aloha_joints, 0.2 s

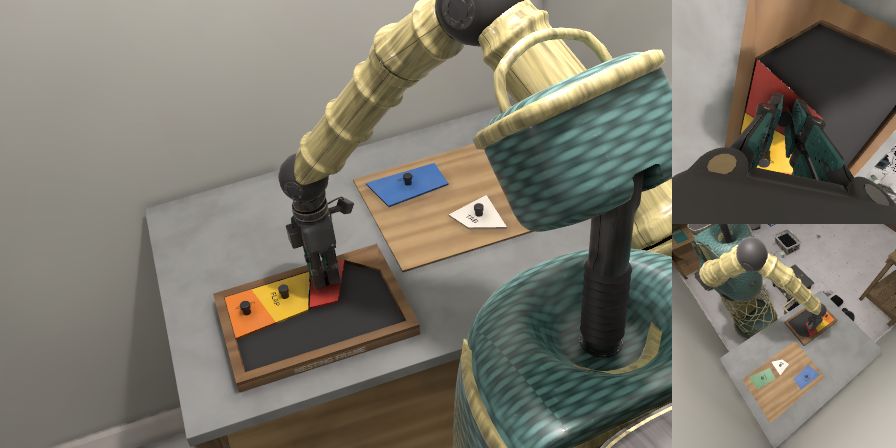R joints 134 -11 28 97 -20 -39 138, 702 114 57, 0 0 -100, -100 8 0, 15. Torso joints 562. Camera -425 404 1129, 74 -22 -64, -39 -91 -14
[2.345, -0.200, 0.486, 1.698, -0.341, -0.681, 2.404, 0.14, 0.562]

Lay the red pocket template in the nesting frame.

[2.338, -0.197, 0.489, 1.698, -0.355, -0.677, 2.414, 0.00, 0.562]
